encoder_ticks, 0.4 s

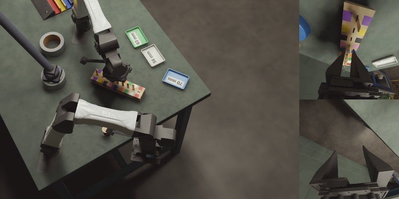R joints -1 22 78 78 86 0, 398 -296 122, 5 6 -100, 1 100 6, 75. L joints 57 14 102 53 100 39, 250 15 60, 24 -6 -97, 28 96 1, 20. Camera 477 -766 1475, -4 45 -89, 99 13 2
2036,2297,2934,2930,3032,2046,75,2691,2205,3209,2654,3180,2493,20

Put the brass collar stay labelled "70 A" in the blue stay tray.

2036,2297,2934,2930,3032,2046,75,2687,2206,3145,2723,3180,2489,20
